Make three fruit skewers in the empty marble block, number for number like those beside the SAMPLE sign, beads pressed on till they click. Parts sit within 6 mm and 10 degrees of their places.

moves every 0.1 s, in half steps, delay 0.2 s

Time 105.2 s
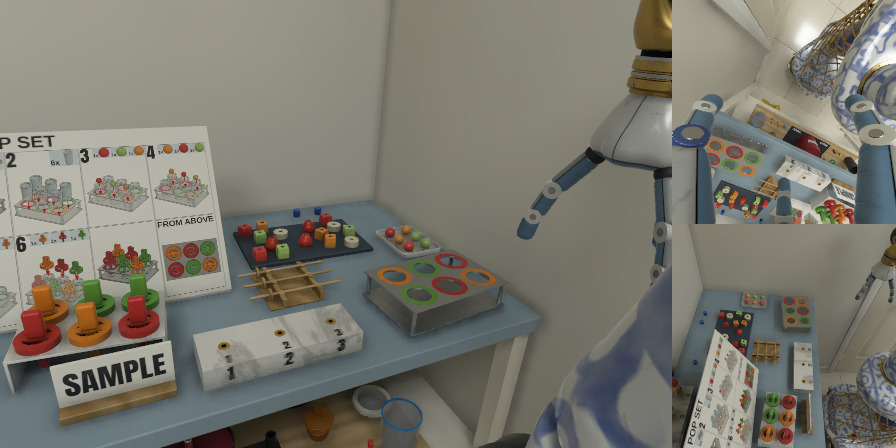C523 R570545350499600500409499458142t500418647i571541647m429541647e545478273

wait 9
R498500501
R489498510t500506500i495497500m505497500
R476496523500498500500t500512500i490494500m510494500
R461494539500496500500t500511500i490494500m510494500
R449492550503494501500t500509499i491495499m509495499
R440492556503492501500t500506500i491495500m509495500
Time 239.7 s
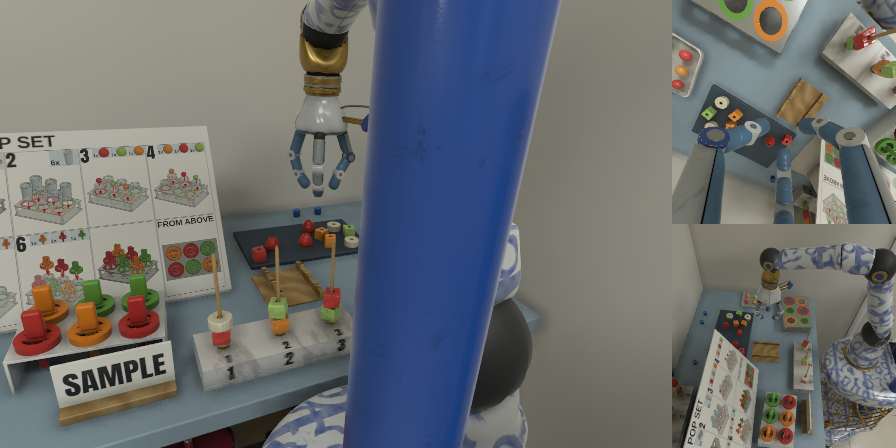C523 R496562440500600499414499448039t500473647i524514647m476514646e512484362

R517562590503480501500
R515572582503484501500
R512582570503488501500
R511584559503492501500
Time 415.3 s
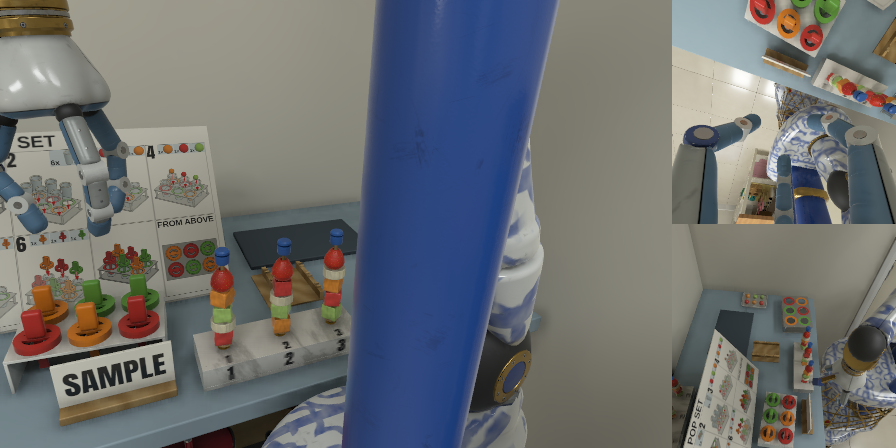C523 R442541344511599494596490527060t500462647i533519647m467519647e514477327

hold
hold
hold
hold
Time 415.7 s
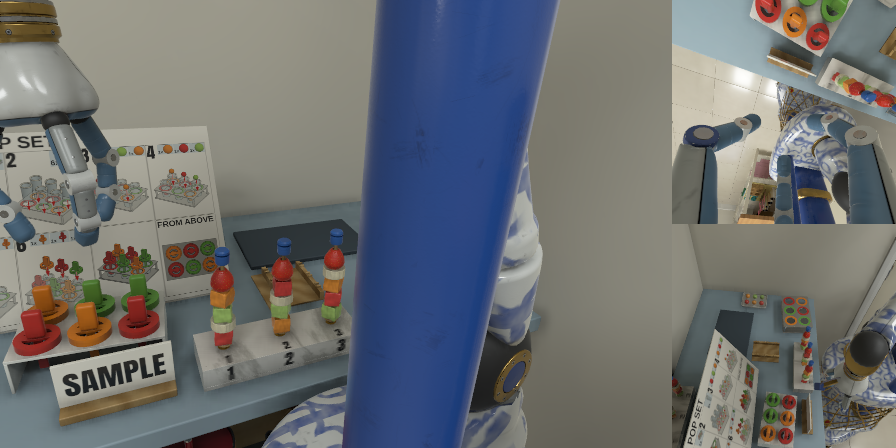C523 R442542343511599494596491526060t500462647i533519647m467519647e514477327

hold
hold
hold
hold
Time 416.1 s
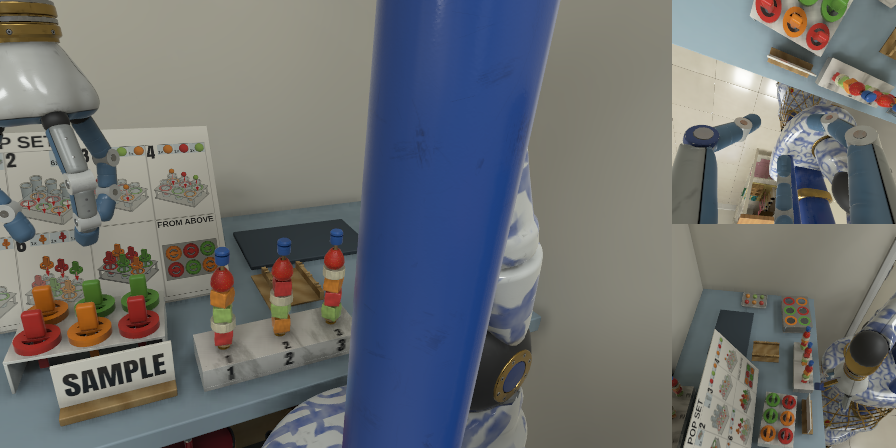C523 R442542343511599494596491526060t500462647i533519647m467519647e514477327

hold
hold
hold
hold
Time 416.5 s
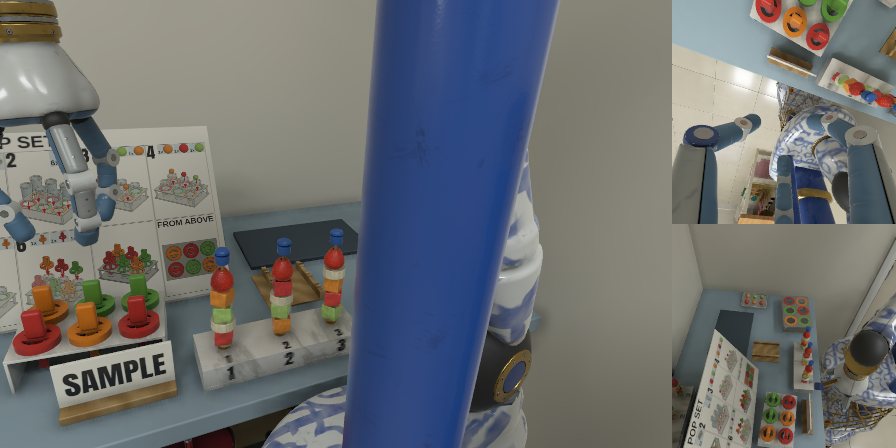C523 R442542343511599494596491526060t500462647i533519647m467519647e514477327

done
